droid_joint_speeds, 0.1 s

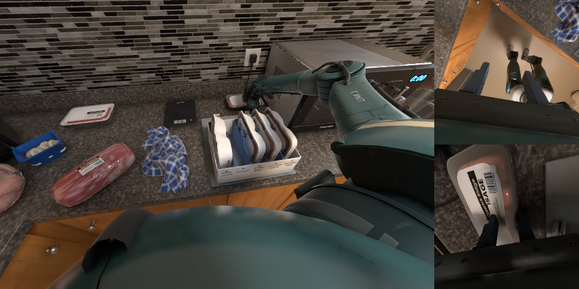R joints 88 52 -119 55 -92 33 122, 640 -520 944, 54 -19 -82, -78 26 -57, 30. L joints 148 63 -108 120 130 -106 59, 298 259 1280, 1 0 -100, 0 -100 0, 59. Torso joints 482. Base. Head -29 49. Camera 98 -37 1407, 58 -32 -75, -48 -88 0

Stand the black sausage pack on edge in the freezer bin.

[0.00, 0.00, 0.00, 0.00, 0.00, 0.00, 0.00, 0.78, 0.00, 0.00, 0.00, 0.00, 0.00, 0.00, 0.00, 0.46, 0.000, 0.000, 0.000, 0.00, 0.00, 0.00]
